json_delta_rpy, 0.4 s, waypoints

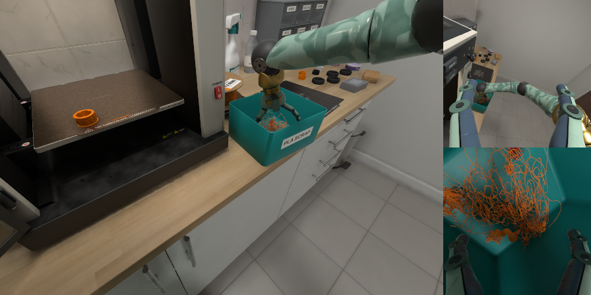R 324 -421 73, -15 -25 -96, -61 -74 28, 83, tips 0 -58 92, 0 58 92. L 295 -107 597, -11 -97 -20, -92 2 39, 83, tips 0 50 96, 0 -49 97. Camera 97 -54 345, 59 -48 -65, -63 -78 0

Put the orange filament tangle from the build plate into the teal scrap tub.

{"right": {"position": {"x": 0.1, "y": 0.0, "z": 25.8}, "thumb": {"thumb_x": 0.0, "thumb_y": -0.4, "thumb_z": -0.2}, "index": {"index_x": 0.0, "index_y": -0.5, "index_z": 0.5}}, "left": {"position": {"x": 0.0, "y": -0.1, "z": 0.0}, "rotation": {"roll": -0.1, "pitch": 0.0, "yaw": 0.0}}}
